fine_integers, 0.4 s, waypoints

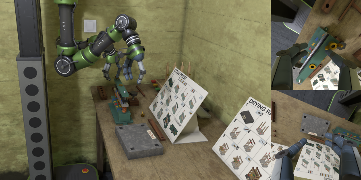R 338 -405 333, 0 0 -100, -43 90 0, 48, tips 0 -33 146, 12 32 147, -12 32 147. L 317 9 205, 1 0 -100, 89 46 1, 47, tips 0 34 146, 12 -30 147, -12 -30 146. Base. Camera 55 -1466 700, 25 90 -36, 97 -25 5
33799,-40518,33291,6862,-30654,-29,4832,0,-3332,14561,1152,3223,14659,-1151,3198,14656,31711,923,20483,16372,26760,62,4669,0,3397,14575,1151,-2979,14684,-1151,-2984,14627,0,0,0

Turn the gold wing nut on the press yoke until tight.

33698,-40538,33315,6863,-30669,-16,4806,0,-3291,14556,1151,3181,14650,-1151,3254,14646,31461,4957,20435,16370,26813,29,4330,0,2991,14574,1151,-2942,14692,-1152,-2962,14622,3,4,1
